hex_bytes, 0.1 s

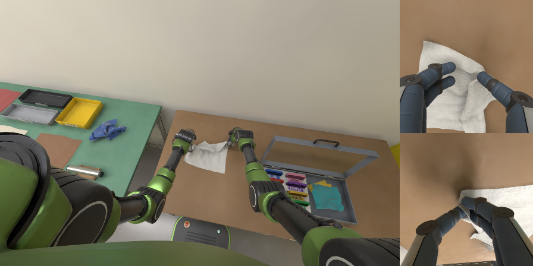R 188 937 508, -25 97 6, -23 0 -97, 0, tips 0 -5 146, 12 2 146, -12 6 148. L -61 922 476, 1 100 0, 12 0 99, 31, tips 0 25 145, 12 -24 147, -12 -24 147. Base. Camera 1824, 0 85 53, 100 0 0

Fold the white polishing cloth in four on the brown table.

800800800800800800FFF80080080080080080080080080079D7CA7D280A7F07F4C03800800800800800800800800800800800800
